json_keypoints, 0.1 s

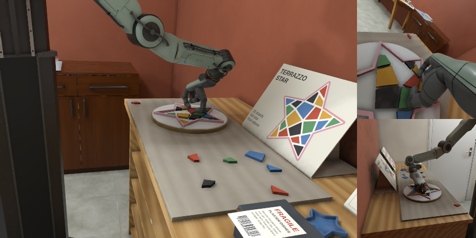R 182 595 36, 0 0 -100, -98 22 0, 25, tips 23 26 129, 23 86 131, 8 54 76, -13 51 68. Base. Camera 854 -368 409, -58 74 -34, 77 63 7
{"arm": {"points": [182.2, 594.9, 156.5, 204.3, 589.9, 36.5, 160.3, 599.6, 36.5], "thumb": [22.7, 25.6, 129.2], "index": [22.7, 85.6, 130.7], "middle": [8.1, 53.8, 75.6], "ring": [-13.4, 50.5, 67.7]}, "base": [0.0, 0.0, 0.000]}

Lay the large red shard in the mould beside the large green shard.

{"arm": {"points": [182.2, 595.1, 157.8, 204.4, 590.0, 37.8, 160.3, 599.8, 37.7], "thumb": [22.7, 26.0, 129.3], "index": [22.7, 86.1, 130.8], "middle": [8.1, 53.3, 76.3], "ring": [-13.4, 50.3, 67.6]}}
